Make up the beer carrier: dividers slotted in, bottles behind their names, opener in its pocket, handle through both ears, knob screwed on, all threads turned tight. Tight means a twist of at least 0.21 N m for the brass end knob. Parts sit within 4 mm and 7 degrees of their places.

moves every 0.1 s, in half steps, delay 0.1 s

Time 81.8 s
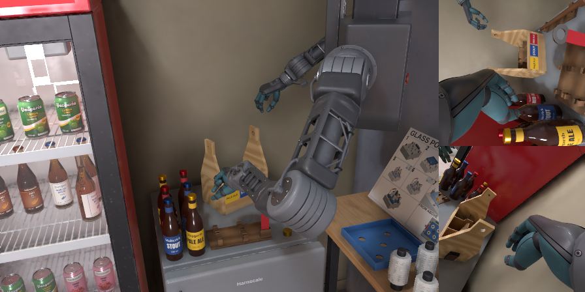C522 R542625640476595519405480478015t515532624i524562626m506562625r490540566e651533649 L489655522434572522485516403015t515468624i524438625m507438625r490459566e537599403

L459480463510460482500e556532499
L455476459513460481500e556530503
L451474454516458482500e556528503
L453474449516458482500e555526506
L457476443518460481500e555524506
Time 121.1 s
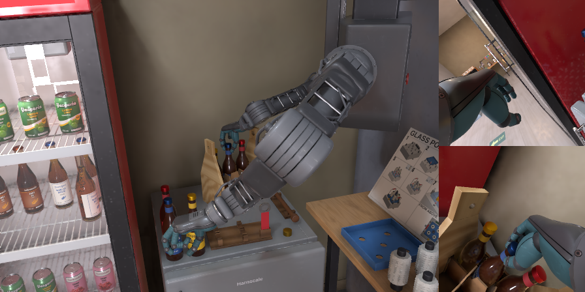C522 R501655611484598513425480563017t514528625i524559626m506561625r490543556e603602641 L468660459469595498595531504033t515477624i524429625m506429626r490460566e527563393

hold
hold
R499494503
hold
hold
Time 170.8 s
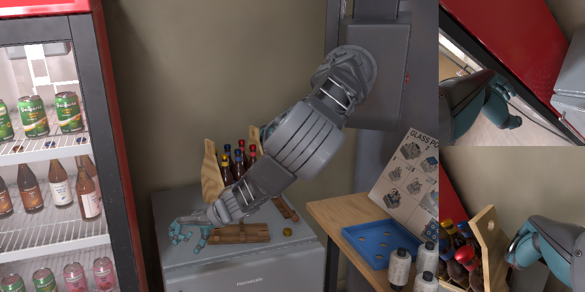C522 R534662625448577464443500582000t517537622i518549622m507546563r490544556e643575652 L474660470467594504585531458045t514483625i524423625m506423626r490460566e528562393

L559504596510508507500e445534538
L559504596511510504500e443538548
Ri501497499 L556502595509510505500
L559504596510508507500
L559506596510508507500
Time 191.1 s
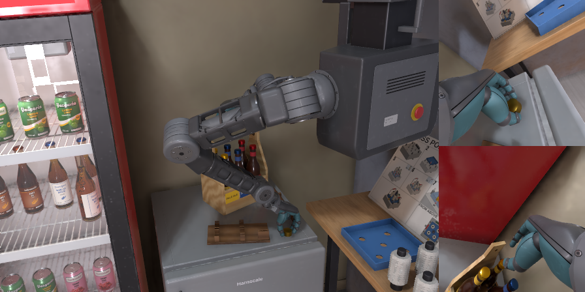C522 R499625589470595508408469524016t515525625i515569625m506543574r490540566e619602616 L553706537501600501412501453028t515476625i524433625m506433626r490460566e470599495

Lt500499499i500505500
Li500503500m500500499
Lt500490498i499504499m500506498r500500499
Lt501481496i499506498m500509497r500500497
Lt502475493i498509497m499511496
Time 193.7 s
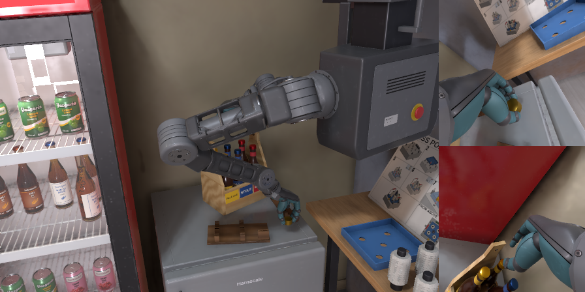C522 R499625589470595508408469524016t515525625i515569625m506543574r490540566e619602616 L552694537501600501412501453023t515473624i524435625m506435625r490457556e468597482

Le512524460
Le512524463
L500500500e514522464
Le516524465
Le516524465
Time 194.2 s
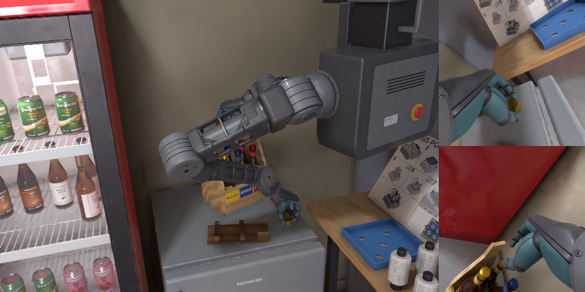C522 R499625589470595508408469524016t515525625i515569625m506543574r490540566e619602616 L552693537501600501412501453023t515473624i524435625m506435625r490457556e471602474

L501500498e516522468
Le519522467
Le519522467
Le521524468
L501500498e524524468
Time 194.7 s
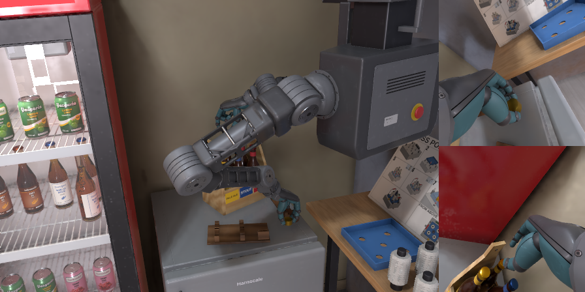C522 R499625589470595508408469524016t515525625i515569625m506543574r490540566e619602616 L552694537501600502412501453023t515473624i524435625m506435625r490457556e477609464

L501500498498500499500e526524467
Le528526468
Le531526467
L501500498e534528466
L503500499e538528467
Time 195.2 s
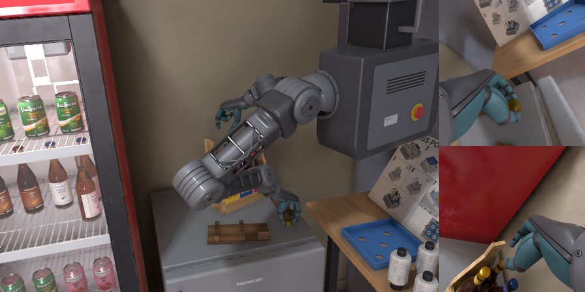C522 R499625589470595508408469524016t515525625i515569625m506543574r490540566e619602616 L552693537501600501412501453023t515473624i524435625m506435625r490457556e484616456

L503500499e544532465
Le548532466
Le555534465
L503500499e561534466
L501500498500500500500e549526476
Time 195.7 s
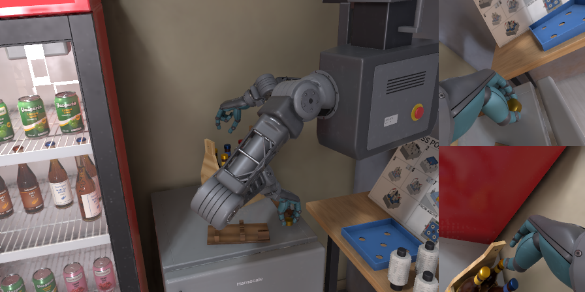C522 R499625589470595508408469524016t515525625i515569625m506543574r490540566e619602616 L552693537501600501412501453023t515473624i524435625m506435625r490457556e494622448

Le525514489
hold
hold
L502500501
L499500502
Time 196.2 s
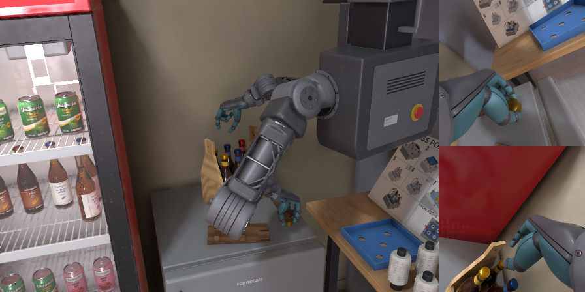C522 R499625589470595508408469524016t515525625i515569625m506543574r490540566e619602616 L552693537501600501412501452023t515473624i524435625m506435625r490457556e501626445

L484492507501498494500
L464480514502494485500
L441468521503488476500
L426462528504484470500
L418458533504484465500
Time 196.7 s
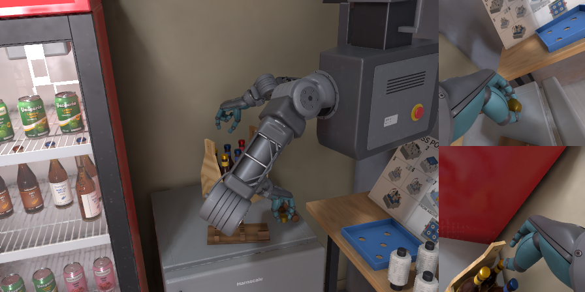C522 R499625589470595508408469524016t515525625i515569625m506543574r490540566e619602616 L546690539510599502415510449023t515473624i524435625m506435625r490457556e497622445

L415454534505484464500e490490501
L417452535506482462500
L418456533504482461500
L418456533503482463500
L417456535505484464500
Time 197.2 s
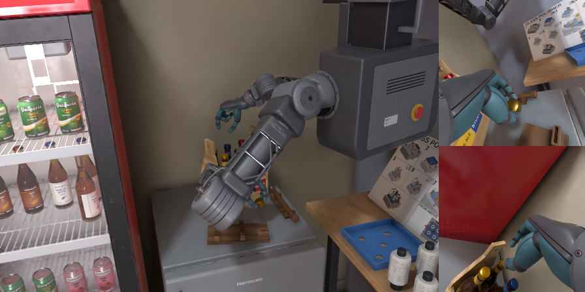C522 R499625589470595508408469524016t515525625i515569625m506543574r490540566e619602616 L524677549544589510433540438023t515473624i524435625m506435625r490457556e494621447

L418456533505484464500
L416458532503482463500
L417458530502482464500
L419458531504484465500
L425460533505484464500e495516544
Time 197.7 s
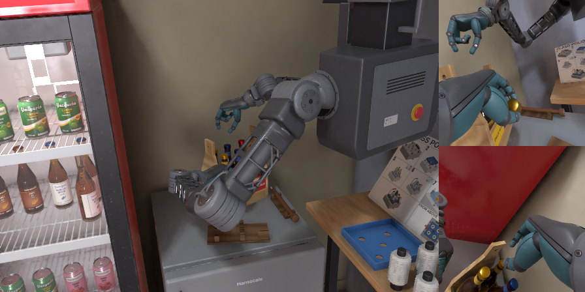C522 R499625589470595508408469524016t515525625i515569625m506543574r490540566e619602616 L503665558568570522460560431023t515473624i524435625m506435625r490457556e494627456

L432464532505482464500t500481495
L442468531504484465500t500483496i499509498m500509497
L454472531503484467500t500485496i499508498m500508497
L465474533502484469500i499507498
L472478532502486469500
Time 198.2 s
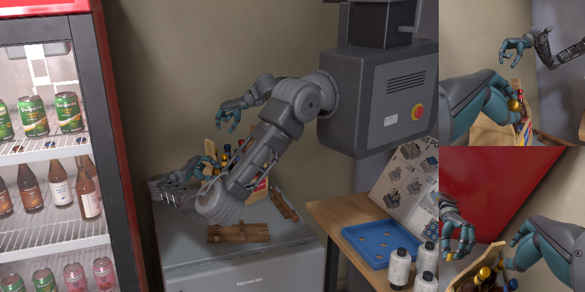C522 R499625589470595508408469524016t515525625i515569625m506543574r490540566e619602615 L488655567582545535491571430024t514474625i524436625m506435625r490457556e495632466

L476480532502486469500
L478480533504484470500e525528529
L479480532504484470500e535532532
L482480531502486469500e538532534
L484480532501486470500t502483496e538530534
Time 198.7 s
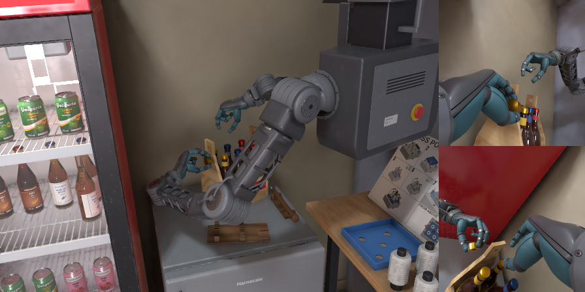C522 R499625589470595508408469524016t515525625i515569625m506543574r490540566e619602615 L482649576586520547520571432024t514474625i524436625m506435625r490457556e501639475

L482482531503486472500t502481495i499508497m500509496e537528531
L485484526503488476500t502479494i499509497m500510496e530520524
L488488521499490478500t503478494i499510497
L493492512472494469500
L497498505438496455500i498509497m499510496
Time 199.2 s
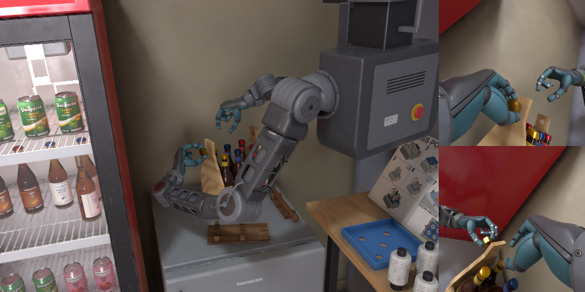C522 R499625589470595508408469524016t515525625i515569625m506543574r490540566e619602616 L477644583583500556543562435023t514474625i524436625m507435625r490457556e507643478

L498498499417498444500e456450393
L498498499413500439500
L497498501413500439500e400388418
L499498502412500441500
L500496500412500441500
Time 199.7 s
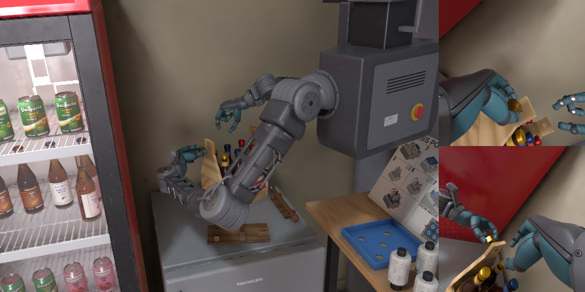C522 R499625589470595508408469524016t515525625i515569625m506543574r490540566e619602616 L478644583583500556554478419023t515474625i524436625m506435625r490457556e488620456

L497496501413498439500
L496498500413496439500
L497498498413498439500
L498498499413500439500
L502500501411500438500
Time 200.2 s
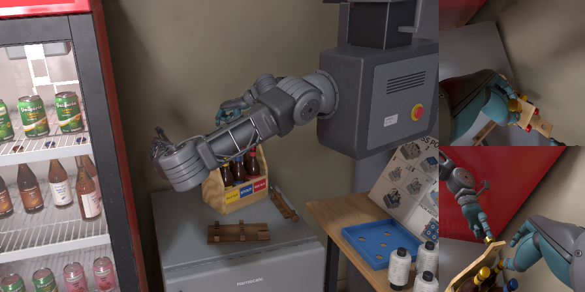C522 R499625589470595508408469524016t515525625i515569625m506543574r490540566e619602616 L477644583583500556521408468023t515474625i524435625m506435625r490457556e473601465

L503500502411500438500
L503498502412500437500
L503498502414502438500e499514608
L505498503415502439500
L504498505441502458500
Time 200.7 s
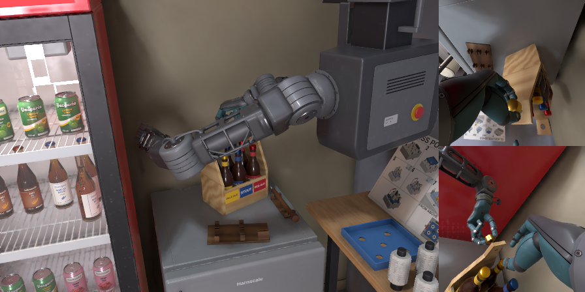C522 R499625589470595508408469524016t515525625i515569625m506543574r490540566e619602616 L477644583583501556470416545023t515474625i524435625m506435625r490457556e471604490

L505500503474502480500
hold
hold
hold
hold
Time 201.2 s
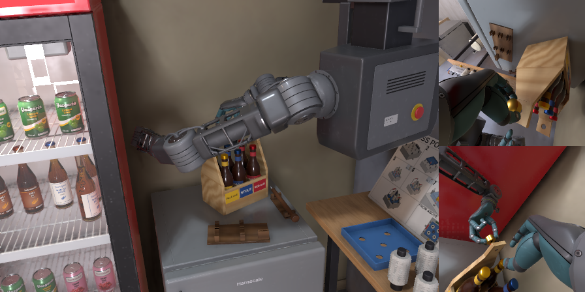C522 R499625589470595508408469524016t515525625i515569625m506543574r490540566e619602616 L477644583583501556460431560023t515474625i524435625m506435625r490457556e472605495

Ri500501500
Rt500493501i501508501m499501505
Rt500481502i502519502m498509529
Rt501473501i506529501m498536547
Rt501473498i507527498m498558541
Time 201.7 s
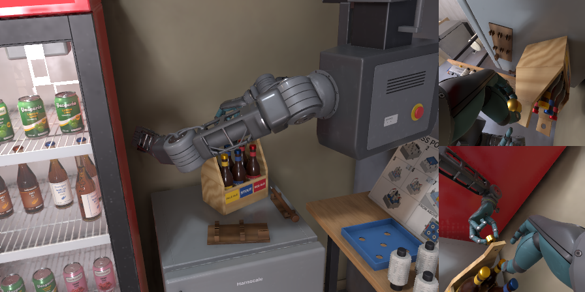C522 R499625589470595508408469524048t515507627i518588627m505553605r490540566e619602616 L477644583583501556460431560023t515474625i524435625m506435625r490457556e472605495

Rt500480496i506515498m502552520
Ri503508498m503526503
Rm502510499 Lt501479494i499511497
hold
Rm500503500
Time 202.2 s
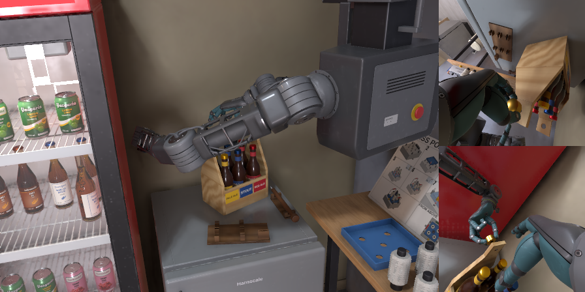C522 R499625589470595508408469524096t515488623i523606624m506605625r490540566e619602616 L477644583583501556460431560023t515474625i524436625m506435625r490457556e472605495

hold
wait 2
R514516496502496497500t500515501i500491501m500490500
R530536492505490491500t500517501i500488501m500488500
R547558488509486489500t500515501i500487500m500488500
R556568484511482485500t500513500i500489500m500488500
